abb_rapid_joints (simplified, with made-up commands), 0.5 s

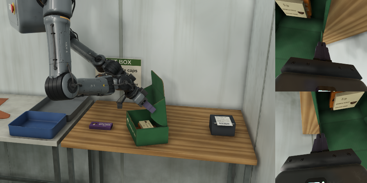R joints -13 24 -31 105 31 -46 22, 453 -246 187, 70 -15 -70, 20 98 -1, 2. L joints 35 21 -84 86 9 -50 62, 516 -20 188, 68 -23 -70, 34 94 1, 2. Torso joints 726. Base. Camera -300 -1473 766, 46 83 -32, 88 -48 1
T_ROB_R: MoveAbsJ [-12.7,24.1,-30.7,105.2,31.1,-46.3,21.7], v10, fine, tool0;
T_ROB_R: g_MoveTo 2.0;
T_ROB_L: MoveAbsJ [35.4,21.1,-84.5,85.9,8.6,-50.3,62.3], v10, fine, tool0;
T_ROB_L: g_MoveTo 2.0;
Set_torso [725.9];
Set_base [0.0,0.0,0.0];

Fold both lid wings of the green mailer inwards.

T_ROB_R: MoveAbsJ [-12.5,14.8,-39.8,91.4,54.2,-22.4,21.1], v150, fine, tool0;
T_ROB_R: g_MoveTo 1.1;
T_ROB_L: MoveAbsJ [33.3,12.1,-104.0,72.6,49.0,-45.7,58.6], v200, fine, tool0;
T_ROB_L: g_MoveTo 0.2;
Set_base [-0.1,0.0,0.0];
